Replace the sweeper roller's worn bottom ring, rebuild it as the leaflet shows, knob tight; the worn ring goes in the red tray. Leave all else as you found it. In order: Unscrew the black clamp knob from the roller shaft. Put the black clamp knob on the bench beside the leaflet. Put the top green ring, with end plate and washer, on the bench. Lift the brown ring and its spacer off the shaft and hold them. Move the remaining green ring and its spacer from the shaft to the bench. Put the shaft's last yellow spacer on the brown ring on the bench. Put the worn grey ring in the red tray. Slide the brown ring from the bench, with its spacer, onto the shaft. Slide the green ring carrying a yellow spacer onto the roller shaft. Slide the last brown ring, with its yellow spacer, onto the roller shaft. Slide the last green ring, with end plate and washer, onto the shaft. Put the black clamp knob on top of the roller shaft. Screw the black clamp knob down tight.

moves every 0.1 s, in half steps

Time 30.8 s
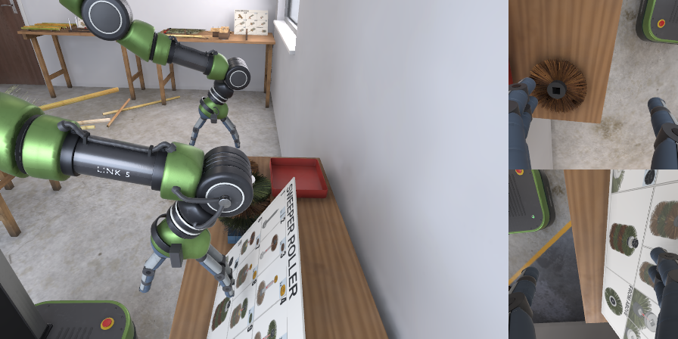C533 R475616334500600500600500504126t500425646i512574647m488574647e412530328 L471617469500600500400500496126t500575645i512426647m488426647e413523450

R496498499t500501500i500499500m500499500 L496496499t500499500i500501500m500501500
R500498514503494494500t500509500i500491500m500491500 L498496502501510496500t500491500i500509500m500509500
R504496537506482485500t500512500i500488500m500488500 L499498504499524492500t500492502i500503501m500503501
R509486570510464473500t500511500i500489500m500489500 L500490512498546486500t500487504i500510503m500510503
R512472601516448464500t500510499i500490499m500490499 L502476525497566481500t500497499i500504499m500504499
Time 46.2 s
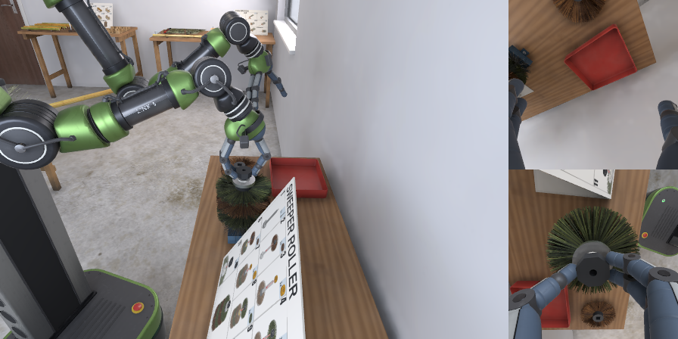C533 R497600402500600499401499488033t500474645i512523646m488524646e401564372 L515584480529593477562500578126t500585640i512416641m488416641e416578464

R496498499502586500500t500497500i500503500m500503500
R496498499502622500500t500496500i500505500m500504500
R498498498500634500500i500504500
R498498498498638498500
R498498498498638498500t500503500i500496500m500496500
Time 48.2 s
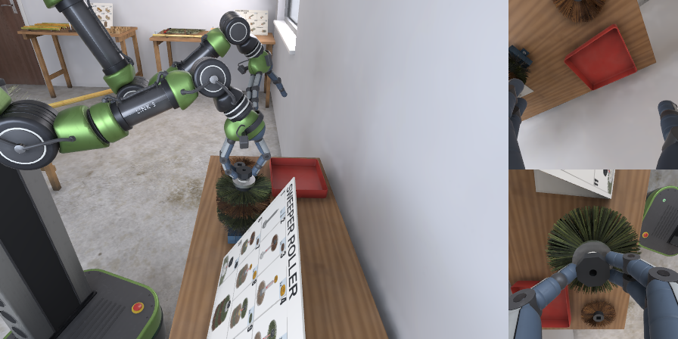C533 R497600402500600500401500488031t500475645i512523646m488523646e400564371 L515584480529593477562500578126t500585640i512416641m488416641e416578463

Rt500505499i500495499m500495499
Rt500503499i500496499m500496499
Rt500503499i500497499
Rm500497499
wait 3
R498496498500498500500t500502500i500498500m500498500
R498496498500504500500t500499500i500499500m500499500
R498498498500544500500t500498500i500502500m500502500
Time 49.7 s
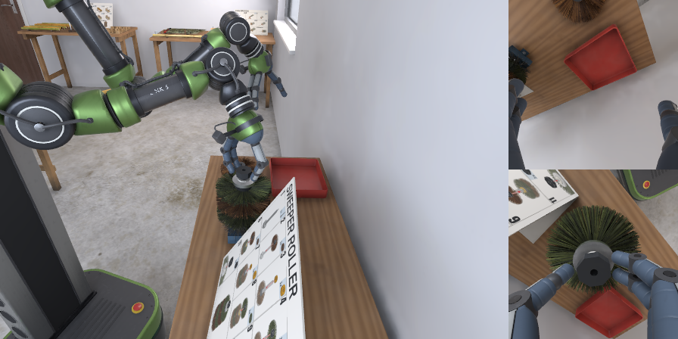C533 R497600402500600501431499572045t500468645i512530647m488531647e406558378 L515584480529593477562500578126t500585640i512416641m488416641e416578463

R498498498498638498500t500504501m500494500
R495496497498630500500t500505500
R495496497498592500500t500503499i500498499m500497499
R495496497498540500500t500508498i500495499m500494499
R498498498500470500500i500494498m500493498
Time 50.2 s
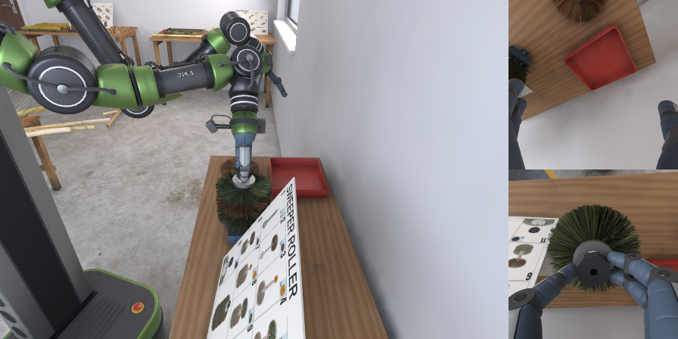C533 R497600402500600500493500600032t500475645i512525647m488524647e417543384 L515584480529593477562500578126t500585640i512416641m488416641e416578463

R498496498500414500500t500508498i500493498m500493498
R498496498500378500500t500506498m500495498
R495496497500364500500i500494499m500496499
R497496497500362498500t500505499i500495499
R497496497500362498500
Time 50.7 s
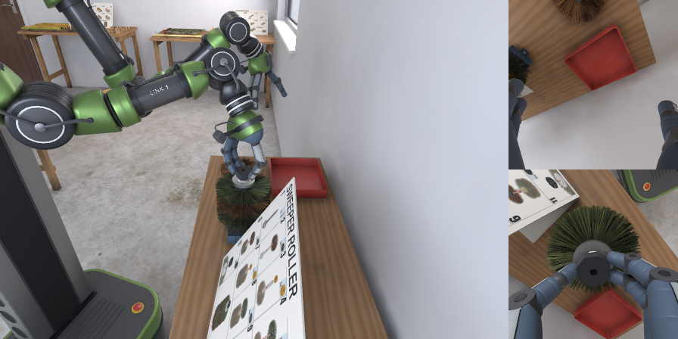C533 R497600402499600500416499555032t500475645i512524647m488523646e406558378 L515584480529593477562500578126t500585640i512416641m488416641e416578463

R498496498500362498500
R498498498502370498500t500504499i500496499m500497499
R498496498502408498500t500501500i500499500m500499500
R500496498502460498500t500499500i500501500m500501500
R498498498502530500500t500498500i500502500m500502500
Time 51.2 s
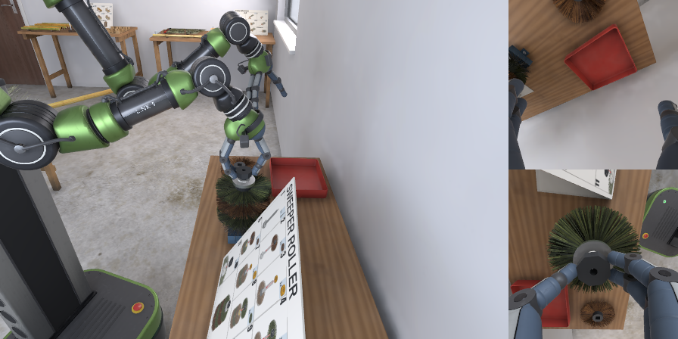C533 R497600402500600499401500489034t500474645i512525647m488524647e400564372 L515584480529593477562500578126t500585640i512416641m488416641e416578463

R498498498502586502500t500497500i500503500m500504500
R496498499502622500500t500496500i500504500m500504500
R498498498500634500500t500495500i500505500m500505500
R498498498498638498500m500504500
R498498498498638500500t500504500i500495500m500495500
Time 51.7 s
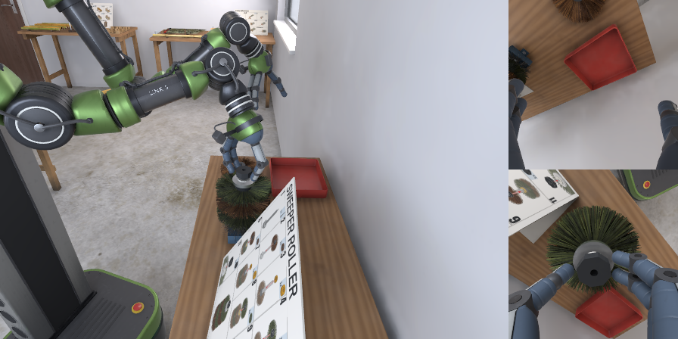C533 R497600402500600501431499572045t500468645i512530647m488530647e406558378 L515584480529593477562500578126t500585640i512416641m488416641e416578463

R498498498498638500500t500505500i500494500m500495500
R498496498498630500500m500495500
R497496497498592500500
R495494497498542500500t500507498i500494498m500494498
R495496497500470500500t500512496i500490497m500490497
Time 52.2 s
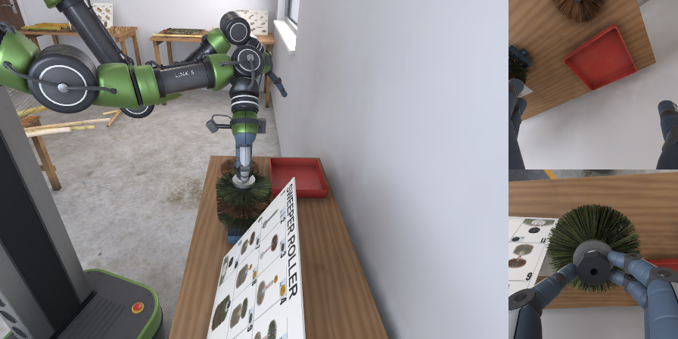C533 R497600402500600500493500600032t500475645i512525647m488523646e417542384 L515584480529593477562500578126t500585640i512416641m488416641e416578463

R496496499500412500500t500507498i500493498m500494498
R498496498500376500500m500495499
R495496497500364498500
R497496497500362498500t500507499i500493498m500495499
R497496497500362498500t500507498i500492498m500494499
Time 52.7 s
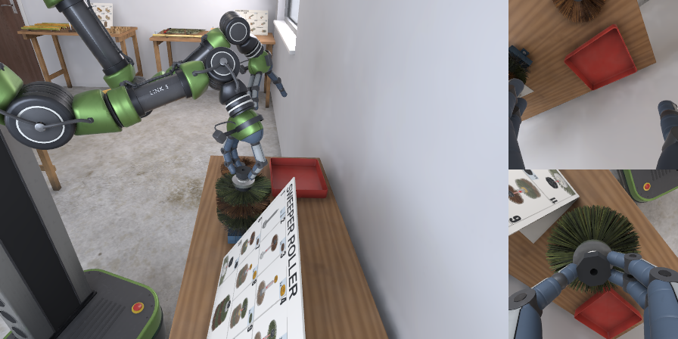C533 R497600402499600500416499555031t500475645i512524646m488523646e406558378 L515584480529593477562500578126t500585640i512416641m488416641e416578463

R498496498502362498500t500508498
R498498498502370498500t500507498
R500496498502408498500t500506499i500493499m500495499
Rt500505499i500494499m500496499
hold
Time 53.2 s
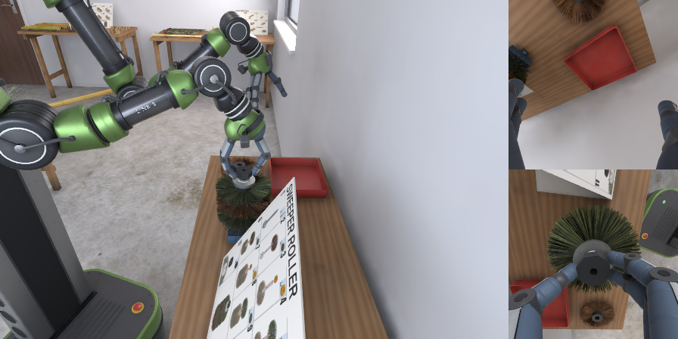C533 R497600402500600499401500487031t500475645i512524647m488523647e401564372 L515584480529593477562500578126t500585640i512416641m488416641e416578463

Rt500504499i500495499m500497499
R498498498502500500500i500496498m500498499
Rt500503499
Rt500502499i500497499m500498499
R498496498500498500500t500501500i500499500m500499500
R498496498500504500500t500499500i500501500m500501500
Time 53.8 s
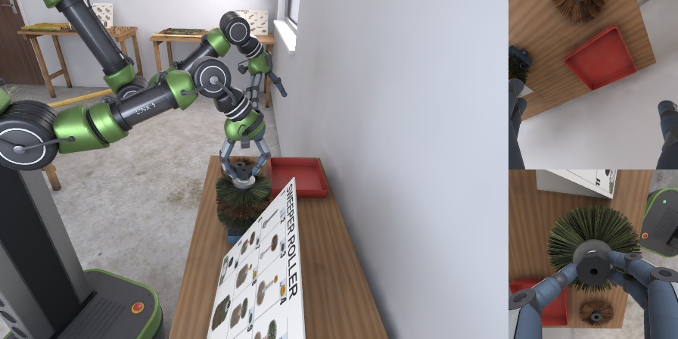C533 R497600402500600500401500487033t500475645i512525647m488523646e401564371 L515584480529593477562500578126t500585640i512416641m488416641e416578463

R498498498500544500500t500498500i500502500m500502500
R496498499500590500500t500497500i500503500m500503500
R496498499500622500500t500496500i500504500m500504500
R496498499500634500500t500494500i500505500m500506500
R498498498498636498500t500496500
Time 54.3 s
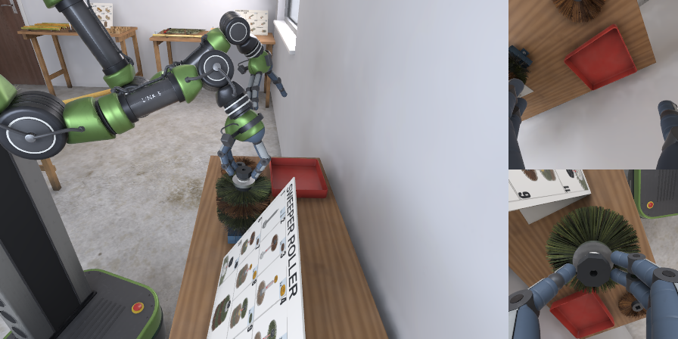C533 R497600402499600501412499547042t500470645i512529647m488528647e404560376 L515584480529593477562500578126t500585640i512416641m488416641e416578463

R498498498498638498500t500504500i500495500m500495500
R498498498498638500500t500504500i500495500m500495500
R498496498498630500500t500504500i500495500m500495500
R497496497498592500500i500499500m500499500
R497496497498542500500t500505499i500496499m500496499
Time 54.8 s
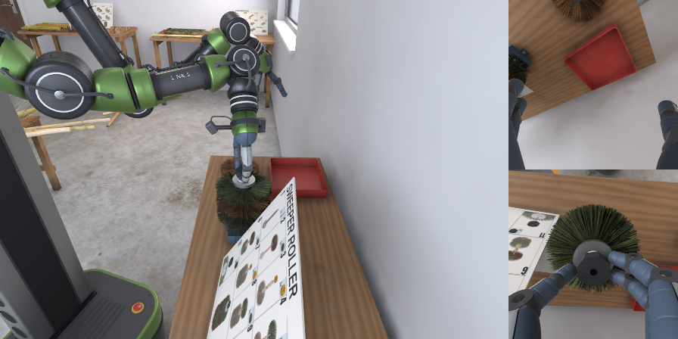C533 R497600402500600500489500599036t500472645i512526647m488525647e416544383 L515584480529593477562500578126t500585640i512416641m488416641e416578463

R496498499500470500500t500511497i500491498m500491498
R496496499500412500500t500517495i500486496m500487496
R496496499500376500500t500511497i500489497m500491498
R495496497500364500500t500511497i500489497
R497496497500362498500t500509498i500490498
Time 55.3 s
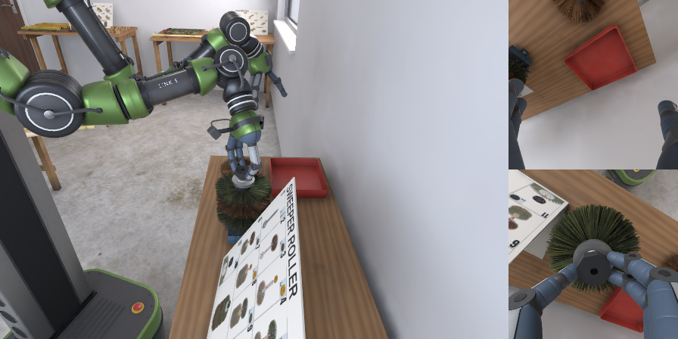C533 R497600402499600500438499578030t500476644i512524646m488522646e408554380 L515584480529593477562500578126t500585640i512416641m488416641e416578463

R497496497500362498500t500508498i500491498m500494498
R498496498502362498500t500507499i500492498m500494499
R500498498502370498500t500505499i500495498m500496499
R500498498502406498500t500502500i500498500m500499500
R500498498502458498500t500500499i500501500m500501500
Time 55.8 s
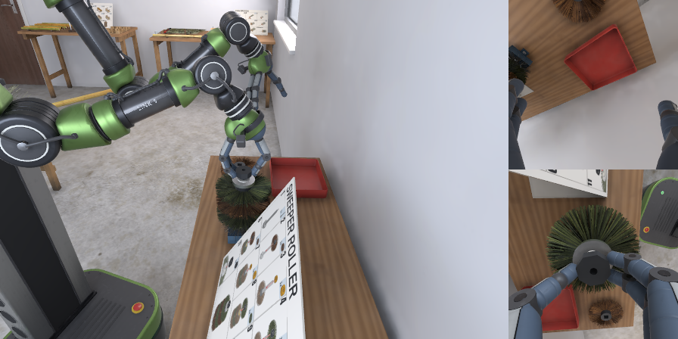C533 R497600402499600499400499493031t500475645i512524647m488522646e401564372 L515584480529593477562500578126t500585640i512416641m488416641e416578463

R498498498502528498500t500498500i500502500m500502500
R498498498502586500500t500497500i500503500m500503500
R498498498500622500500t500496500i500504500m500504500
R498498498500634500500t500495500i500505500m500506500
R498496498498636498500m500505500
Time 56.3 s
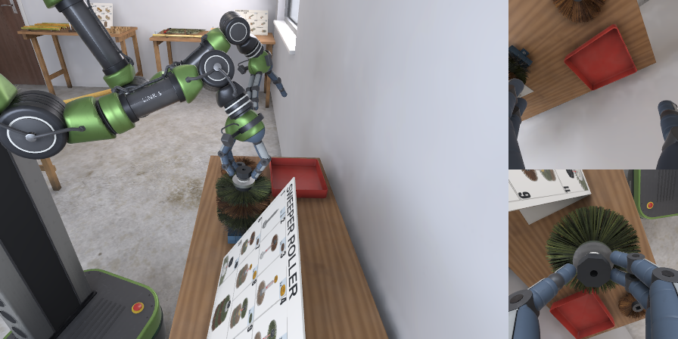C533 R497600402499600501412499547041t500470645i512529647m488527647e404560376 L515584480529593477562500578126t500585640i512416641m488416641e416578463

R498496498498638498500t500503501i500495500m500497500
R498496498498638498500t500504501i500494500
R498496498498630500500
R497496497498592500500t500501500i500498500m500499500
R497496497498542500500t500505499i500496499m500496499
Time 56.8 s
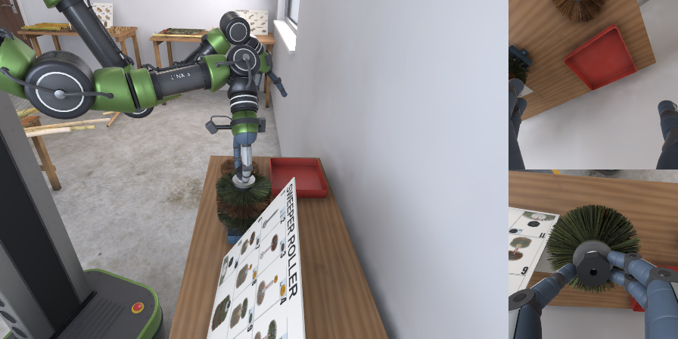C533 R497600402500600500489500599036t500472646i512525647m488525647e416543384 L515584480529593477562500578126t500585640i512416641m488416641e416578463

R495498497500470500500t500509497i500492497m500493498
R496496499502412500500t500510497i500491497m500492498
R496496499502376500500t500506498i500493498m500496499
R497496497500366500500t500506498m500495499
R498496498500362498500
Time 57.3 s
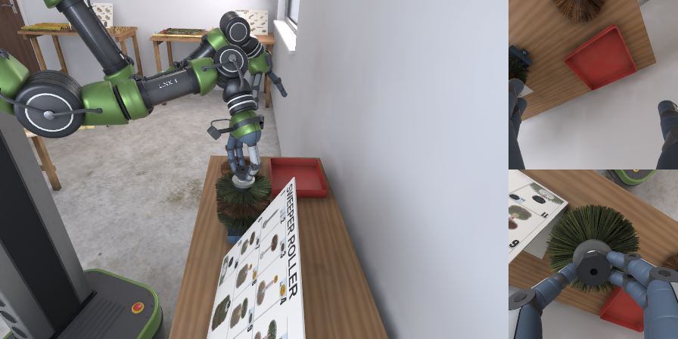C533 R497600402499600501438499578031t500475645i512524646m488523646e408555380 L515584480529593477562500578126t500585640i512416641m488416641e416578463

R498496498500362498500i500493498
R498496498502362498500
R499496496502370498500
R500496498501408496500
R500496498501452496500
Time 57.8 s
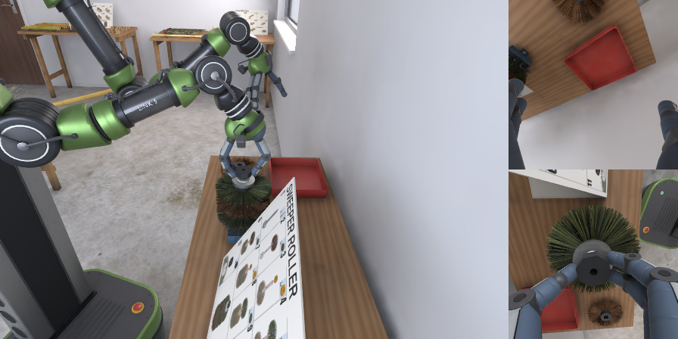C533 R497600402499600499400499493031t500475644i512524646m488522646e401564372 L515584480529593477562500578126t500585640i512416641m488416641e416578463

hold
hold
hold
R498496498502498500500t500506499i500494499m500496499
R498496498502506500500t500502500i500498500m500499500
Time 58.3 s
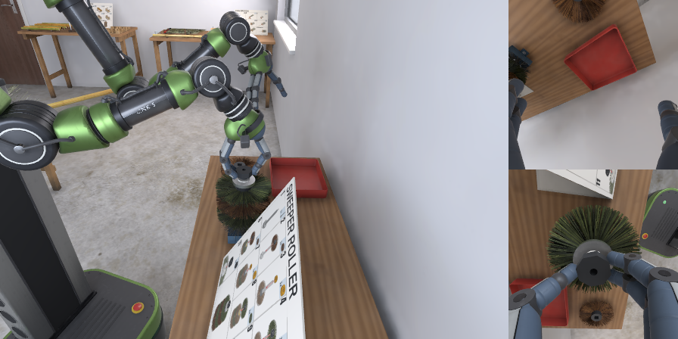C533 R497600402500600500401500486031t500475645i512524646m488522646e400564371 L515584480529593477562500578126t500585640i512416641m488416641e416578463

R497496497500544500500t500499500i500501500m500501500
R497496497500590500500t500498500i500502500m500502500
R496498499500622500500t500497500i500504500m500503500
R496498501500634500500t500496500i500505500m500504500
R498498500498636500500m500504500
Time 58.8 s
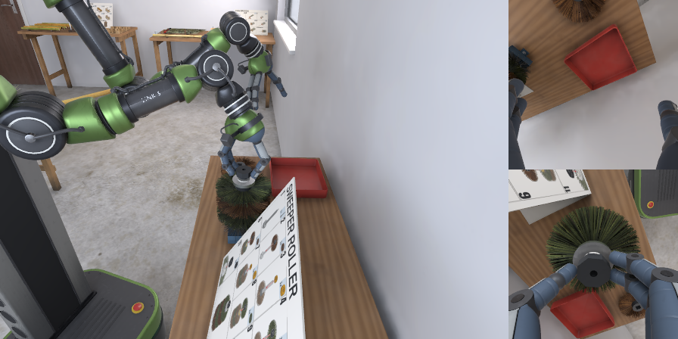C533 R497600402499600501412499547038t500471645i512528647m488526646e403560376 L515584480529593477562500578126t500585640i512416641m488416641e416578463

R500498498498638500500t500504501i500496500m500498501
R498498498498638500500t500504500i500496500m500497500
R497496497498630498500t500512497i500490498m500490498
R495496497498592500500t500502499i500498499m500498499
R495496497498540500500t500506499i500496499m500495499
